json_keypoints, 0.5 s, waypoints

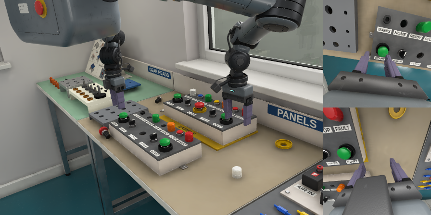R 415 -280 130, -1 0 -100, -17 -99 0, 73. L 285 205 135, 0 0 -100, -25 -97 0, 45. Base. Camera -474 -803 601, 66 66 -37, 67 -73 -10
{"right": {"points": [416.2, -279.9, 249.9, 423.3, -234.1, 129.8, 407.6, -325.6, 129.9]}, "left": {"points": [284.5, 205.2, 255.1, 276.7, 173.3, 135.2, 293.2, 236.0, 135.0]}, "base": [0.0, 0.0, 0.000]}

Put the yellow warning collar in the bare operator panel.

{"right": {"points": [530.1, -396.3, 243.0, 541.8, -351.5, 123.0, 518.2, -441.3, 123.0]}, "left": {"points": [284.2, 204.7, 254.8, 276.6, 173.0, 134.8, 293.0, 235.8, 134.7]}}
